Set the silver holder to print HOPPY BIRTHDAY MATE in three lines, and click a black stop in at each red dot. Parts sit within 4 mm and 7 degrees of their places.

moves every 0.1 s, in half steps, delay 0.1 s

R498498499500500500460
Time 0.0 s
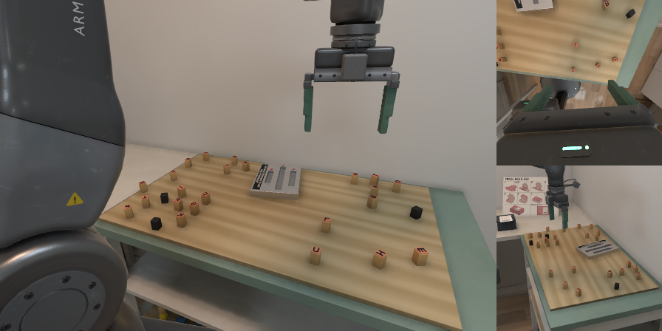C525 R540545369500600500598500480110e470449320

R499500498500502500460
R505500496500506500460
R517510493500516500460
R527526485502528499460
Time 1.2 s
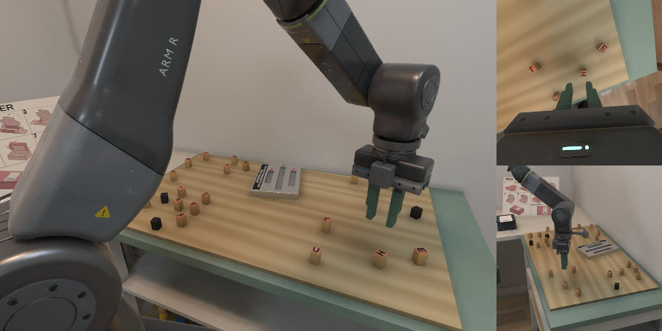C525 R559589360499600500568501426025e497462334

R508556493501514498500
R503528495
R501508498
R499500498
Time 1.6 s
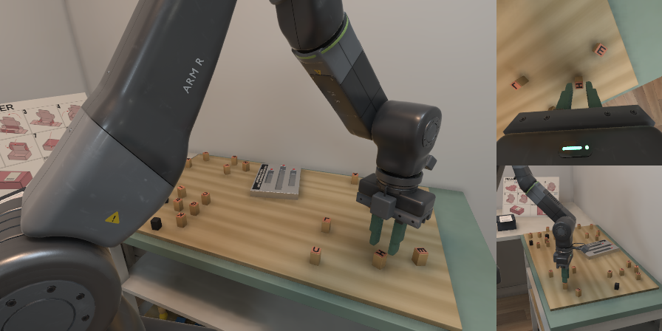C525 R561600359500600500561500421025e506469339

hold
R498498501
hold
hold
R498498499
R496496499
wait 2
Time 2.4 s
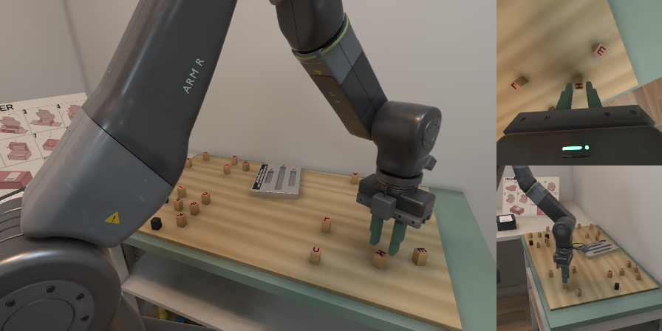C525 R561600359500600500562500421025e506469339

hold
R498506499
R498514499
R498520501
R498524501
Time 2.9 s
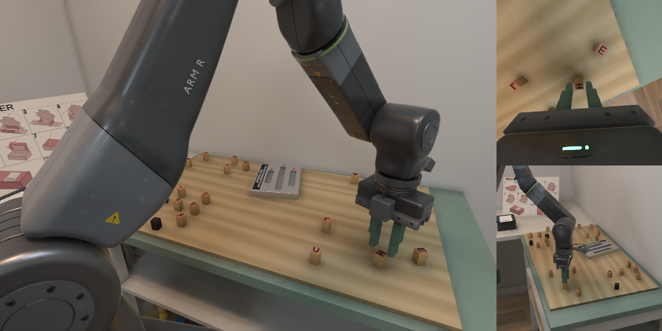C525 R561601359500600500562500421025e507470339

R498520499
R498512499
R498504499
hold
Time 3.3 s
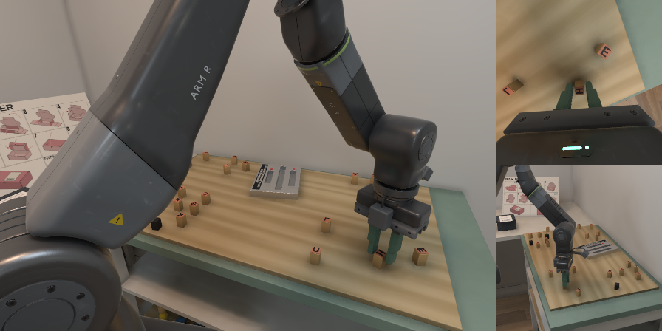C525 R561606359500600500562500421025e509472341

R498498499500502500475
hold
hold
hold
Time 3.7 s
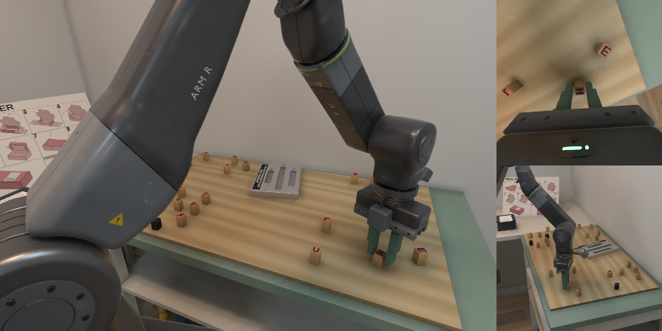C525 R561606359500600500561500421025e509472341

hold
hold
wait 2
R499488498
R498474499
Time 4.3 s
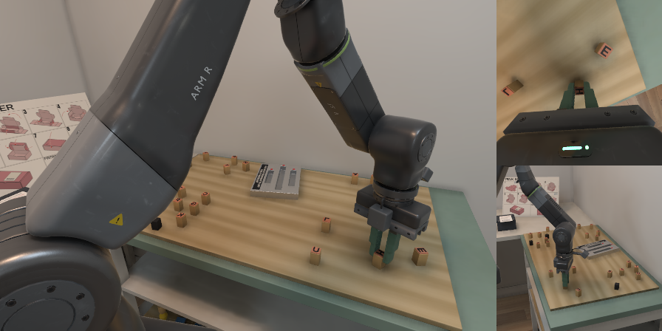C525 R561606359500600500561500421017e509472341

R497460503499498498500
R491450513499496498500
R481452539500488500500
R469460570500480500500
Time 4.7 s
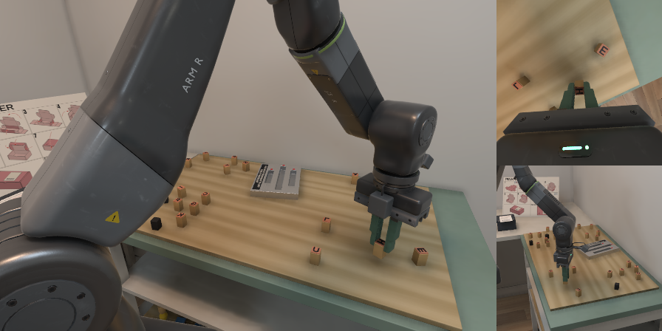C525 R560598360501600500562500422017e504468339

R458476601500474500500
R450490618500470500500
R446498623501468502500
R446498623501468502500
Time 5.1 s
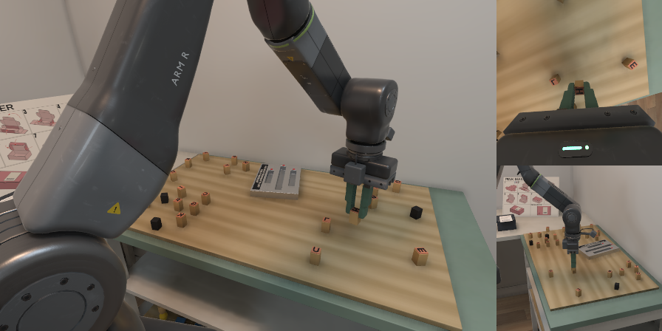C525 R552593380501600499575499434017e497468347

R446500623502468499500
R446498623502468499500
R447498619502468499500
R449498614501470502500
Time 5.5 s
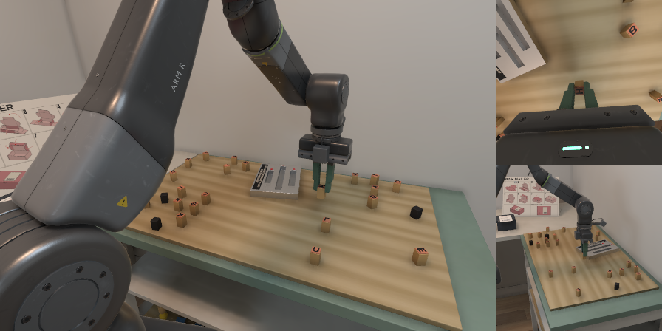C525 R541593407500600499589499454017e490473359

R456500603501472502500
R462504587502476499500
R471508563502484499500
R480510544502488499500
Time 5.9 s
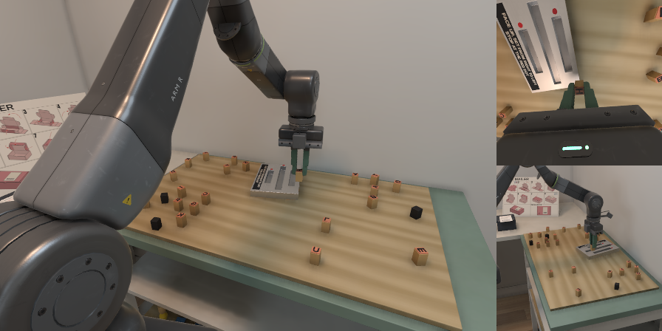C525 R532593430500600499596500474017e485480371

R489510524
R493506511500498500500
hold
hold
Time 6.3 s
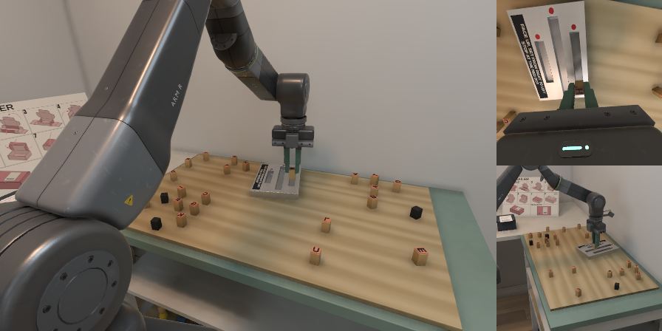C525 R529596436500600500598500479017e484483375

hold
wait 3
R501500496
hold
R499498498
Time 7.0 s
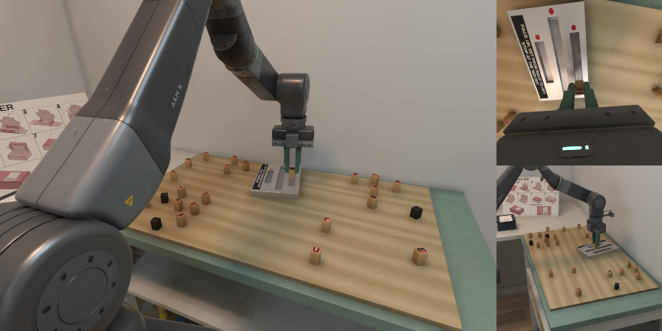C525 R529596436500600500598500479017e484483375

hold
hold
R498500501
R496502501
R496506501
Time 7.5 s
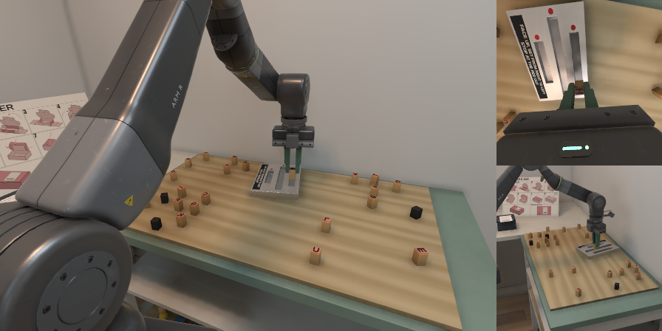C525 R529596437500600500598500479017e484483375

R498512499
R499518498
R499522498
R499524498
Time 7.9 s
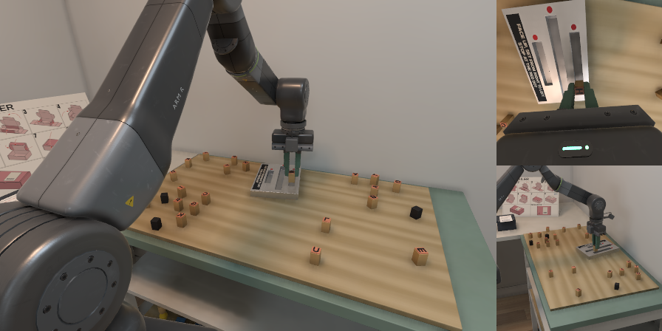C525 R529599437500600500598500479017e484485376

R497522497
R498516494
R498512494
hold
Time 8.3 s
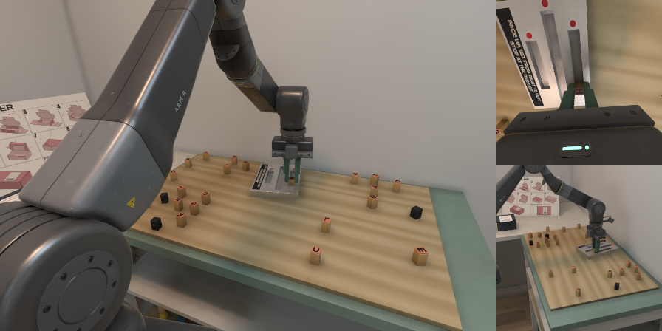C525 R529604436500600500598500479017e485487378

hold
hold
R497500497500500500510
R497500497500500500508
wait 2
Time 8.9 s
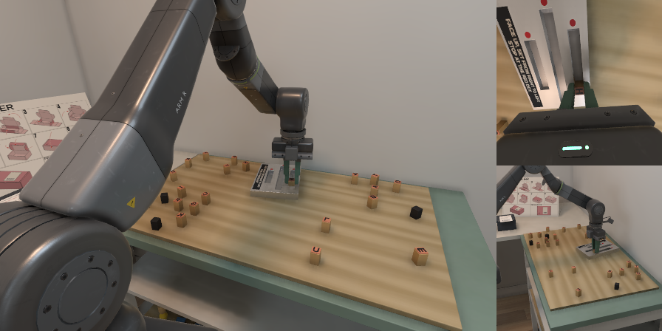C525 R529604436500600500598500479020e485487378

R499498498
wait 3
R498490499
R500480500
R510470497
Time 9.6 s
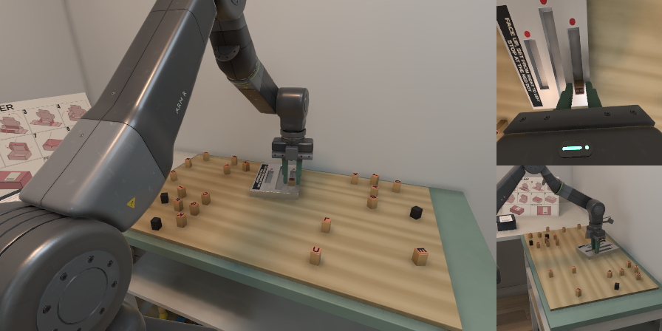C525 R529604436500600500598500479025e485487378

R526466496502504499500
R561468494504510499500
R594476492506514498500
R620488488506516498500
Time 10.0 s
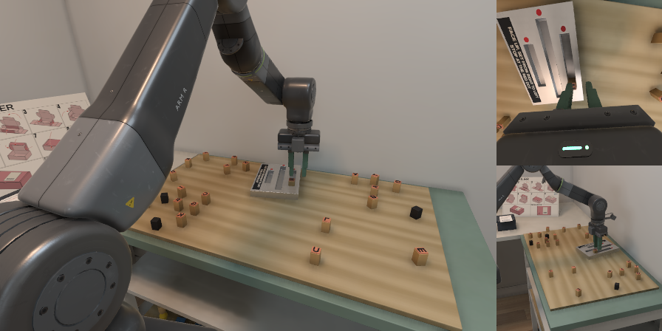C525 R535597436501600501597500476025e488485375

R632494487508518498500
R636498487508520498500
R636498487508520498500
R634498486507520496500
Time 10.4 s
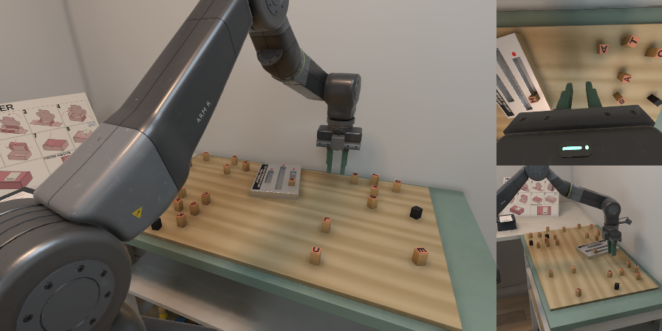C525 R563596433502600506593500463025e503493373

R627498486507518496500
R614500488507516496500
R596504492505514496500
R571510493503512497500
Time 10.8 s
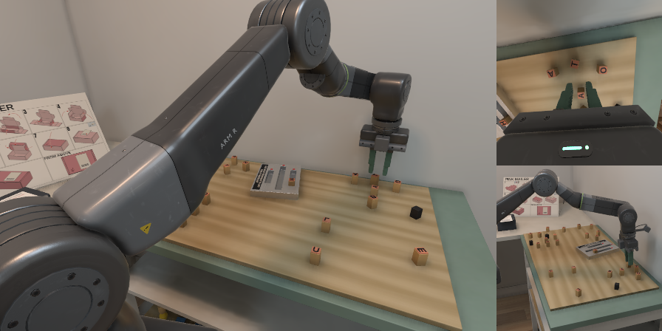C525 R591596431505599510587501451025e517507372

R549514495503508497500
R524512497
R510506497501502498500
R502500499
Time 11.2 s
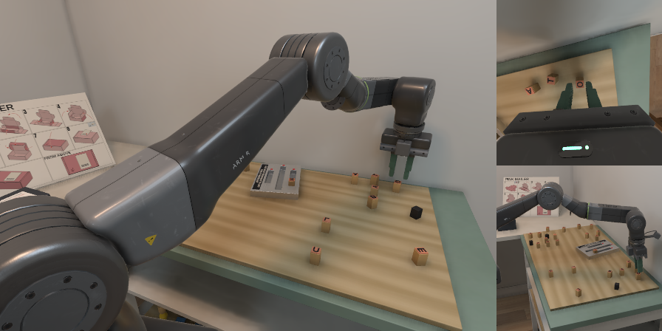C525 R603599430507599512584501446025e524518372

hold
hold
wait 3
R496496499
hold
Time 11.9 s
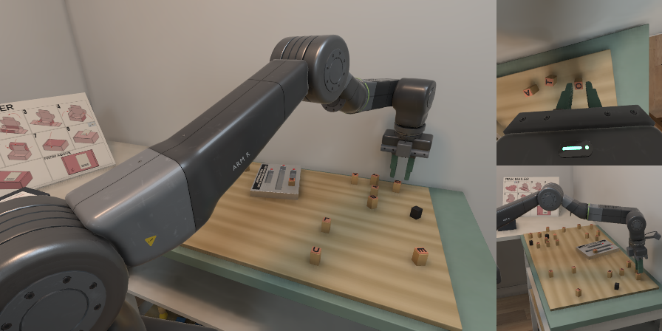C525 R603600430508599512584500445025e524519372

hold
hold
R498506499
R496514501500498500500
R496522501
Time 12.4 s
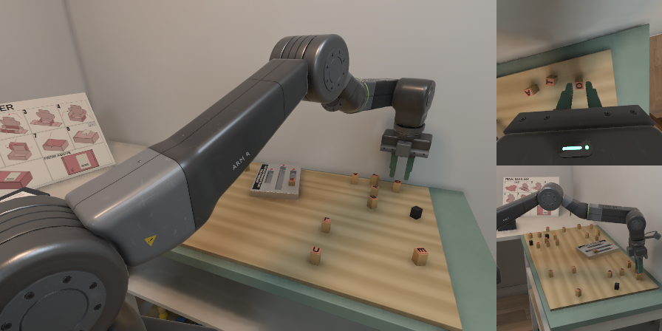C525 R603600430508599512584500445025e524519372

R499524502
R500520500
R500512500
hold
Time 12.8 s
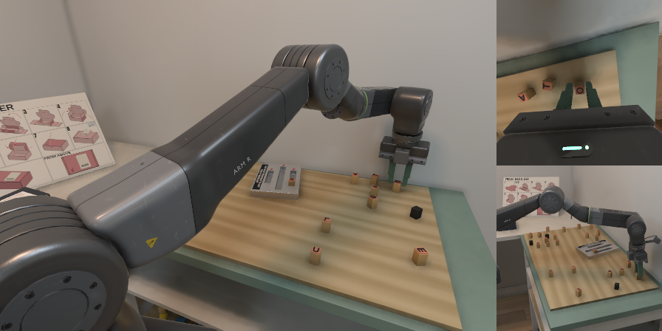C525 R603605431507599512584500446025e525522373

hold
R498498499500500500475
hold
hold
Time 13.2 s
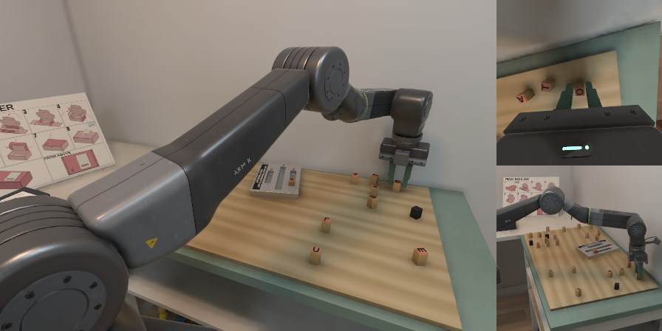C525 R603606431507599512584500446025e525523373

hold
hold
hold
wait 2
R498486499
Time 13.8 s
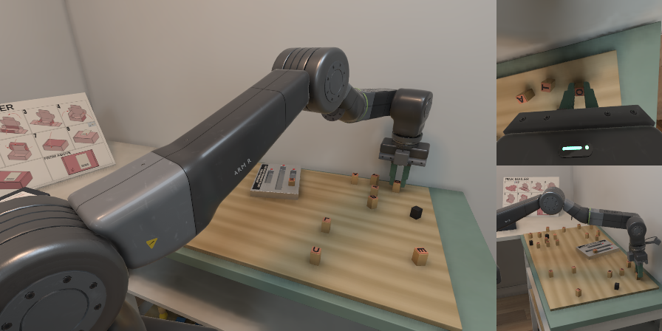C525 R603606431507599512584500446017e525523373

R497472497
R491458499
R482450501500498500500
R452450506500494500500
